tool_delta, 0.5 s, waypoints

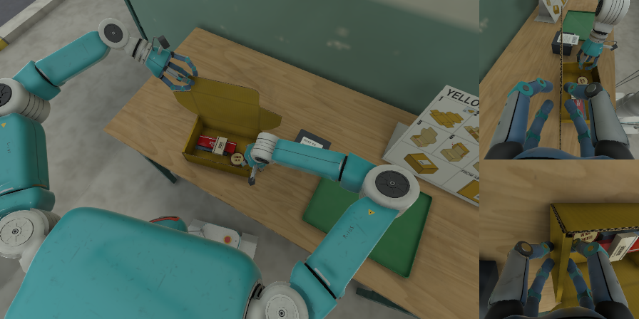R 20 769 319, -15 95 26, -48 -30 83, 25, tips 0 -19 123, 19 0 123, 0 19 123, -19 0 123. L -166 541 482, 79 59 -19, 20 -54 -82, 26, tips 0 18 123, 21 0 123, 0 -21 123, -20 0 123. Base. Camera 1632, -3 92 38, 100 4 0

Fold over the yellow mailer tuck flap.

R500500500500500500477t500505499i490500498m500489498r507500498 L500500500500500500483t500491500i493500500m500509500r508500500 B500500500
